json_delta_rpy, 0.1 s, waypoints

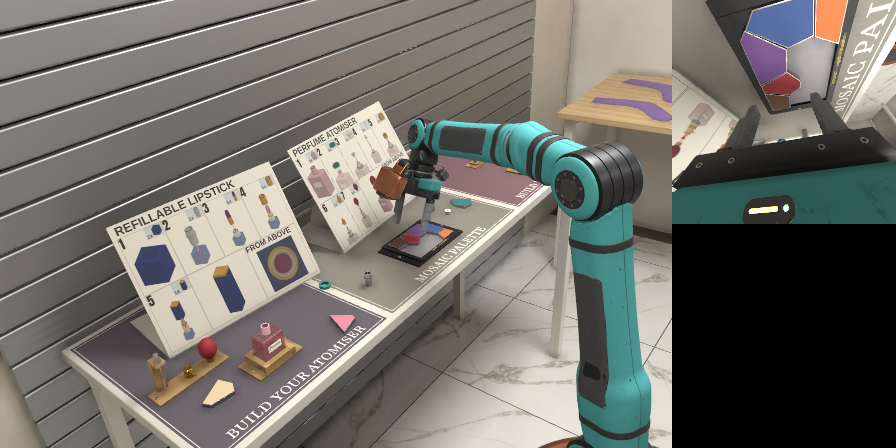R 614 -302 940, 8 41 -91, -98 19 0, 71. Camera 41 966 1701, 47 -75 -47, -87 -48 -10

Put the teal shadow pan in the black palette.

{"arm": {"position": {"x": -15.8, "y": -95.2, "z": 23.6}, "rotation": {"roll": -21.9, "pitch": -1.4, "yaw": -5.8}, "grip": 0.82}}
